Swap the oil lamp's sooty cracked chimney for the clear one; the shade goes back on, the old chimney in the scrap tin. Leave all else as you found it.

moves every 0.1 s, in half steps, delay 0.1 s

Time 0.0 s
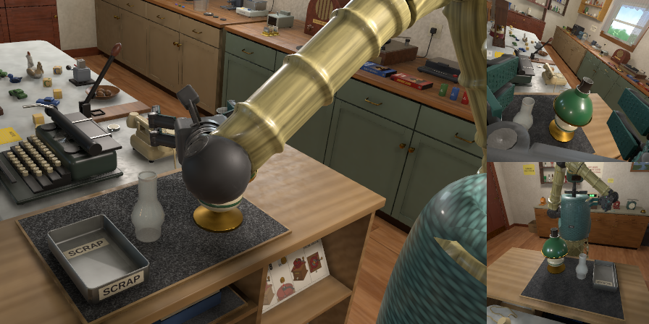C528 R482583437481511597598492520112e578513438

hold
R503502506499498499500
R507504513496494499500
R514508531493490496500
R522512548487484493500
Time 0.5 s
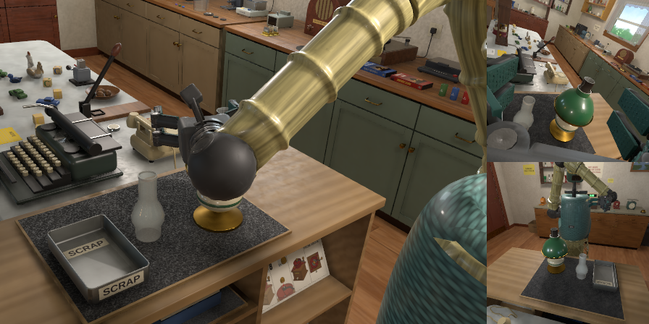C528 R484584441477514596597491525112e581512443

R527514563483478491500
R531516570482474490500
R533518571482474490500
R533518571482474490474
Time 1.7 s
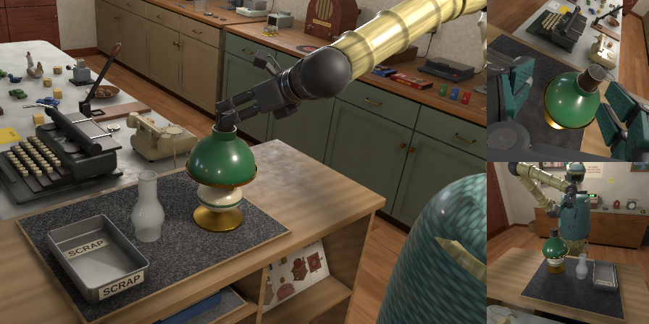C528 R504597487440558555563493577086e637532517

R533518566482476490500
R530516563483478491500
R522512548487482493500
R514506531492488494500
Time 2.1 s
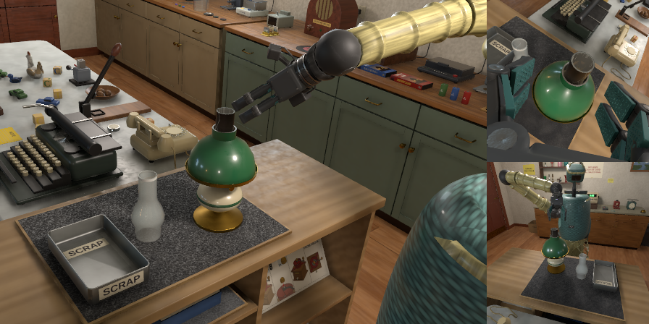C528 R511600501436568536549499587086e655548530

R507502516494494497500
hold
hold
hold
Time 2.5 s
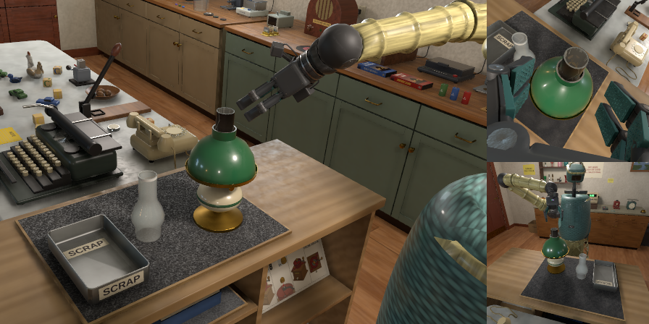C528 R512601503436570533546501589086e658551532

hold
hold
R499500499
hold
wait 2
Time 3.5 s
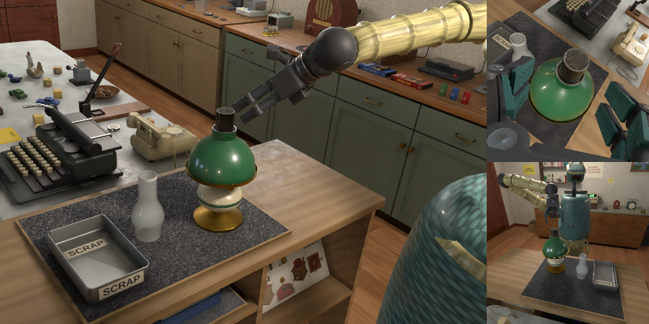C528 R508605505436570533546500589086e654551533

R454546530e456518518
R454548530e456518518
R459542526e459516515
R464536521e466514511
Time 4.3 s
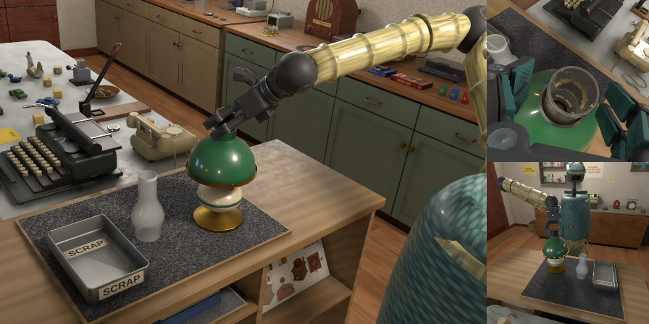C528 R494620514436570533546500589086e640557538

hold
R500498497500500500460
hold
hold
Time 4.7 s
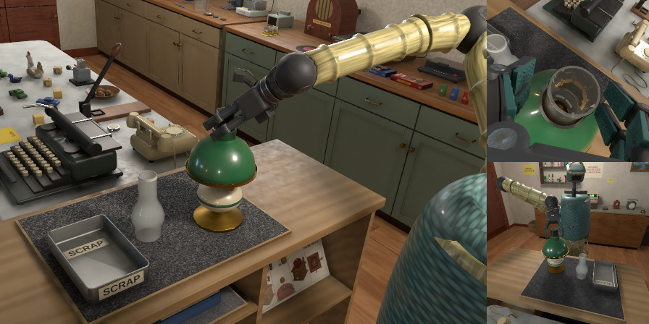C528 R494619514436570533546501589066e640557538

hold
hold
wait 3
R500486500
R500472500
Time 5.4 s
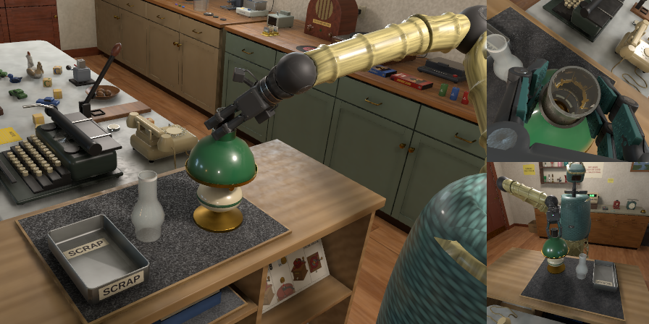C528 R494619514436570533546501589059e641557538

R500458497
R500448497
R500442500
R500438500
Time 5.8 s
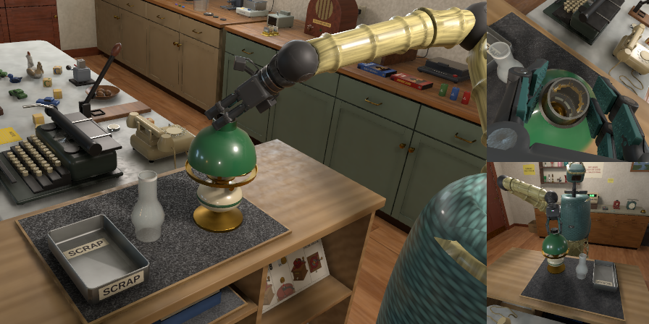C528 R494610514437570533546501589059e643553535

R501422499
R501406499
R503396500
R507398507501502501500e512480483
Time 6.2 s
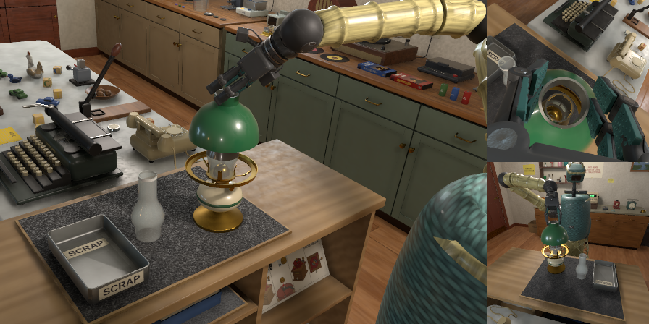C528 R494592514437570533546500589059e645547531

R522410529501506501500e524492491
R537426550501508501500
R551456567500510500500
R558486577500512500500
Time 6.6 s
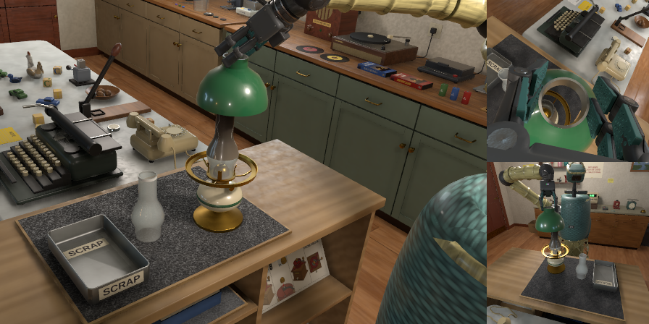C528 R500574522438570536550500587059e653547530

R559508582500512500500
R562518582500512500500
R562522579500512500500
R561528577500514500500
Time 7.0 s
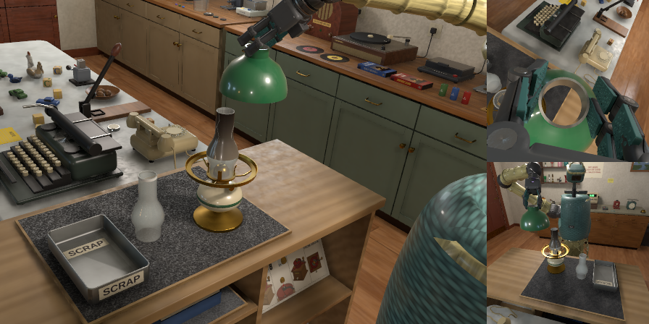C528 R514576541441570541558501582059e667555533

R557540573500512500500
R551554567501510499500
R544570557501510499500e539550518
R536580546500508500500
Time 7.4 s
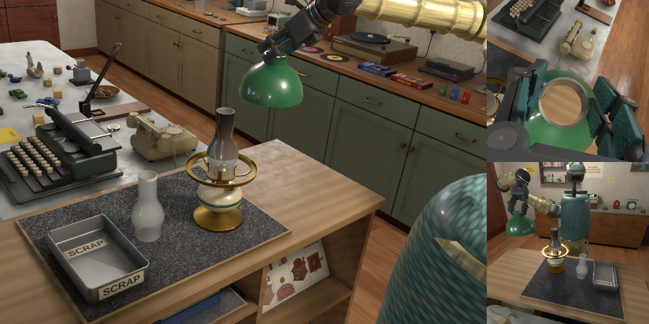C528 R526587557445570546564500577059e677565537

R525590532500506500500
R517596520
R508600509499502499500
R501600501
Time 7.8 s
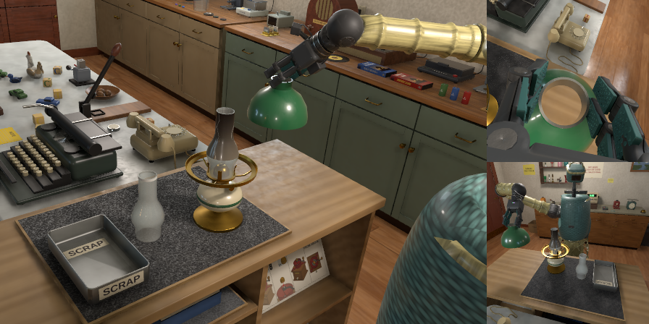C528 R531608564447569548567500574059e682575540

R499602499
R500602497
R500602497e495540518
R500602497e494542520
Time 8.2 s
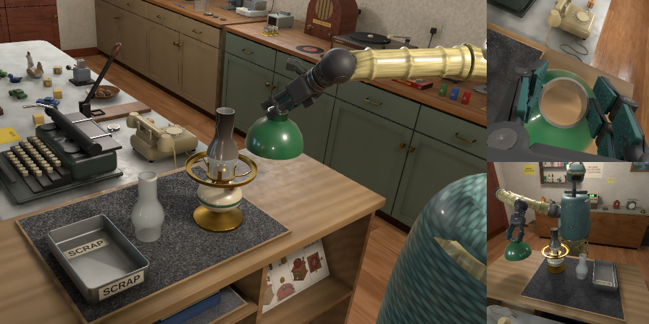C528 R531631564447570548567500574059e681583544

R501600499
R501592499
R500572497
R500552497
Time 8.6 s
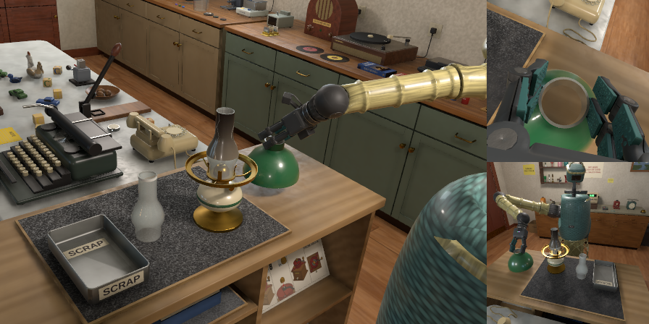C528 R531653564447570548567500574059e679590547

R500532497
R500520497
hold
R500504497500500500527
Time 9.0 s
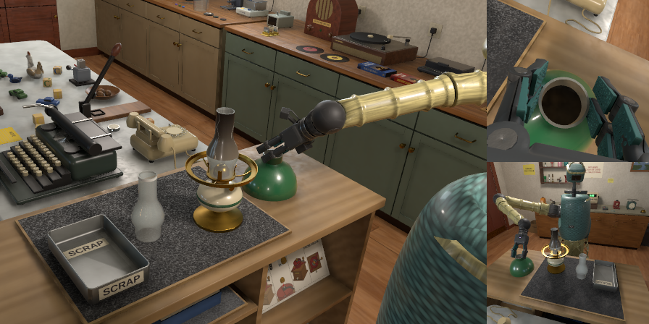C528 R531659564447570548567500574059e678592548

hold
hold
hold
hold
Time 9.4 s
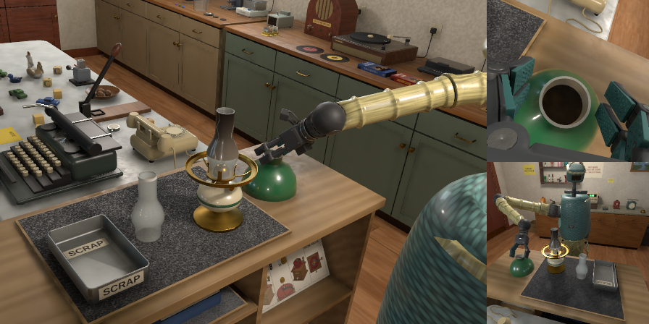C528 R531660564447570548567500574086e678592548

hold
R506490494
R513478485
R518460469
R515444455500498500488
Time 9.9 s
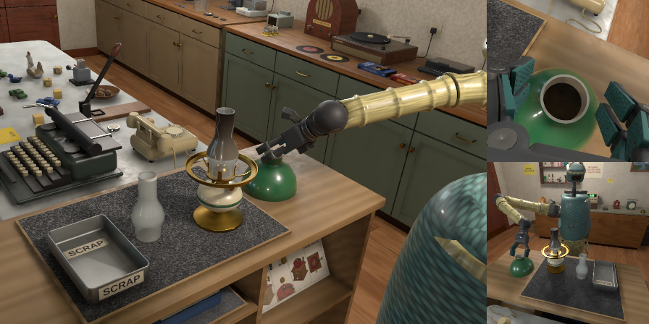C528 R533657561447570548567500574086e681591547

R508432442500494500500
R497424436500492500500
R483424433500492500500
R473428432503492500500e476458493
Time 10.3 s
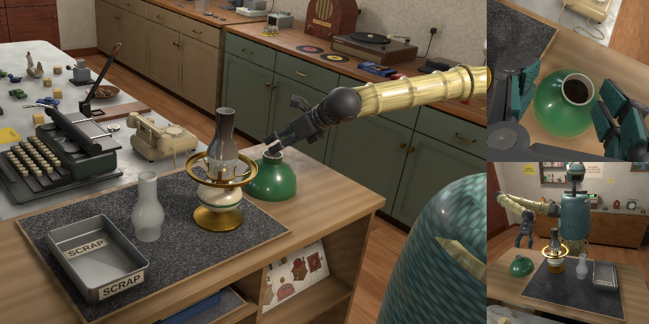C528 R534642549444569546564501577074e682583544

R469430433501492501500
R469430433500490500500
R469430433500490500500
R466430433501490501500
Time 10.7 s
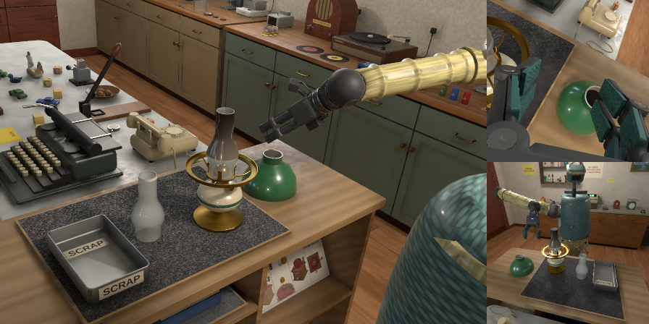C528 R527626534441569543559500581074e676573541

R467432434501490501500
R467432434500490500500
R466432433499490501500
R463436433500490503500e462456484
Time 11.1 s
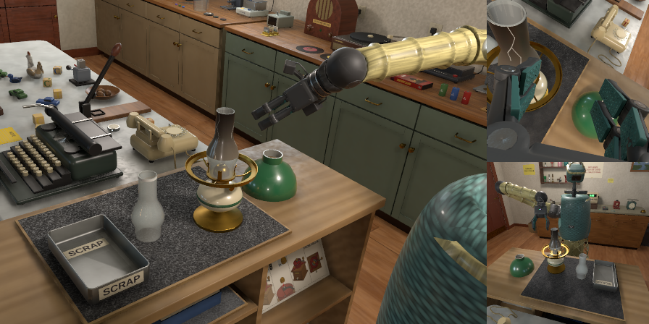C528 R520611519438568539553500585074e668561537

R460446436501490501500e456460487
R460460444501492501500
R467486465499494501500
R478506485499496501500
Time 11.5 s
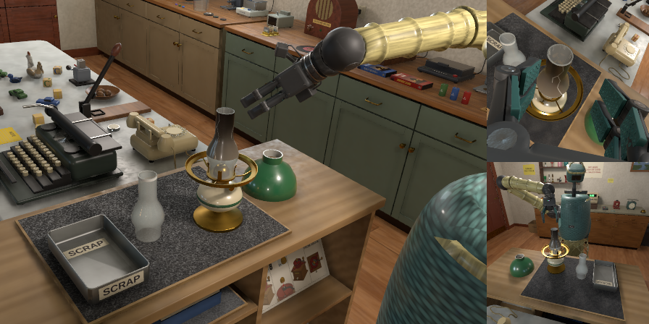C528 R512600506435567535547500588074e659553534

R490510498
R497504500
hold
hold
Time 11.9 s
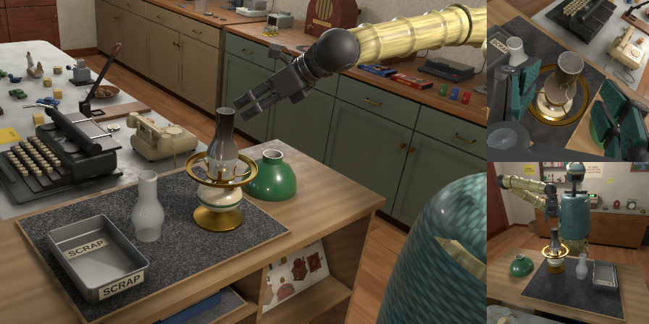C528 R510602505434567534546500589074e657554535

R493508504
R483516508
R471526514
R463536519
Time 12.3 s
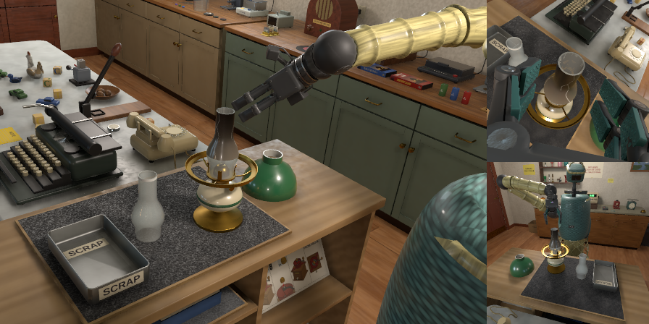C528 R507604507434567534546501589074e654554536

R459542523
R456544523
R460538519
R467532515
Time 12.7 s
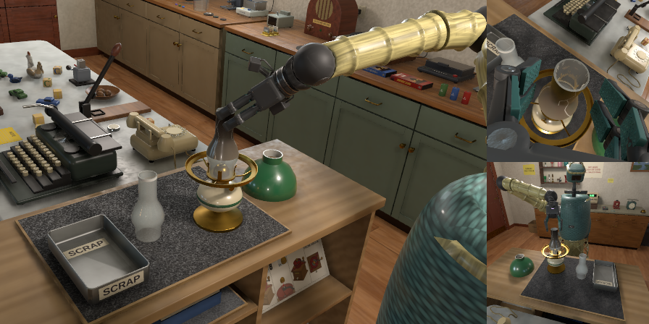C528 R498614512434567534546500589074e645557538

R479522510
R486514508
R493506504
hold
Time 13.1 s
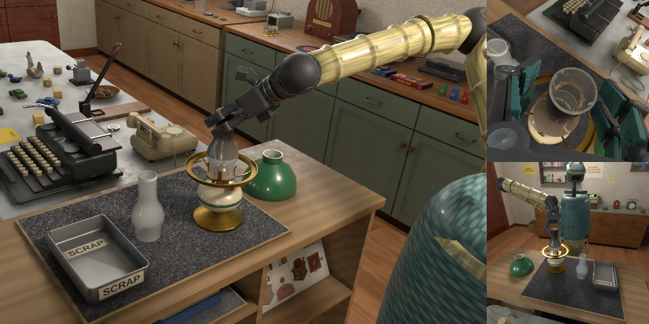C528 R494618514434567534546500589074e641558539

hold
R500500500500500500460
R500500500500500500460
R500500500500500500460
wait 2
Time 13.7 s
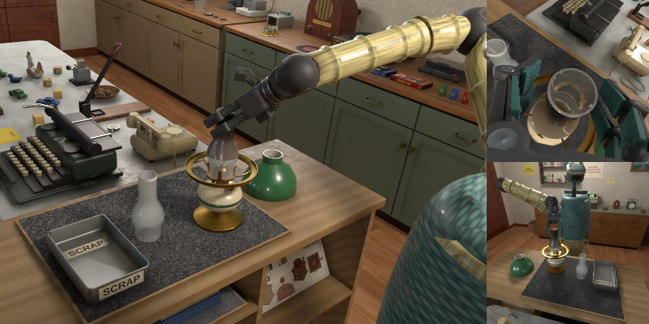C528 R494618514434567534546501589074e641558539

hold
R499498499500500500472
hold
hold
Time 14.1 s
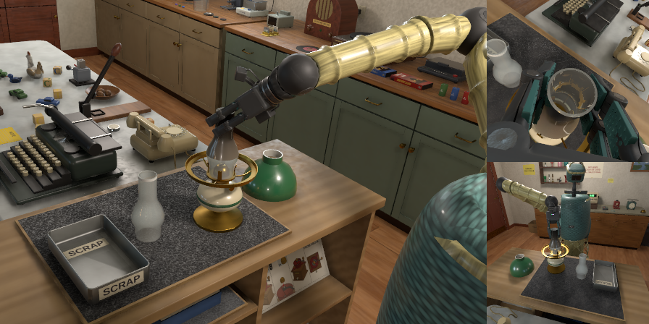C528 R493618514434567534546501589042e641558539

hold
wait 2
R501486499
R501470499
R499452496
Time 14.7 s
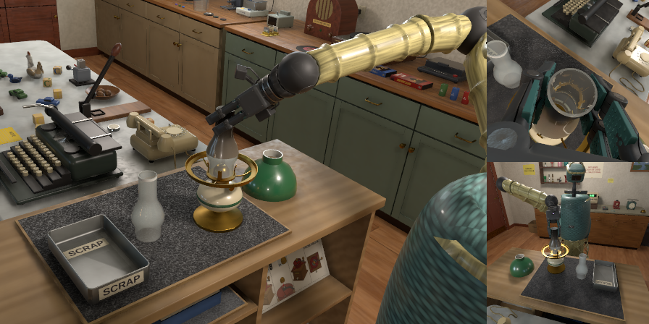C528 R494615514434567534546501589042e642557538

R492442491e500482489
R471438475501496499500e476478484
R447444457501492499500
R428466439501490501500
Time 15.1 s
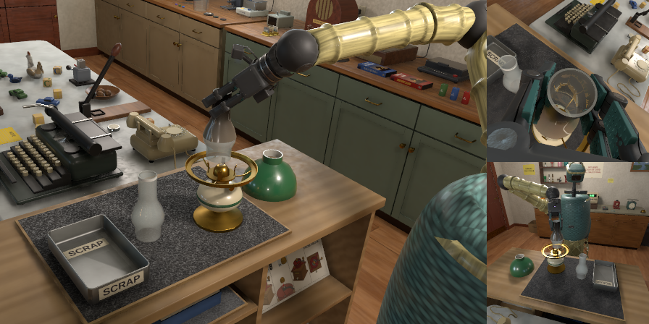C528 R487603509434568532544500590042e637551534

R418490432501488501500
R416502431499488501500
R418504432499486501500
R416504431501486501500
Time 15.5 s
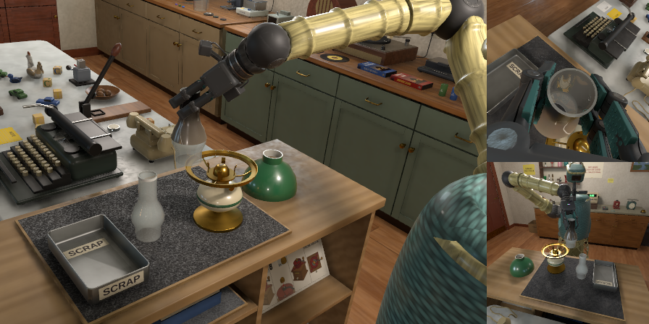C528 R469602494431568526535500594042e617547529

R416504431501488501500
R418504429499488501500
R418506432499486501500
R418512432501486501500e413514473
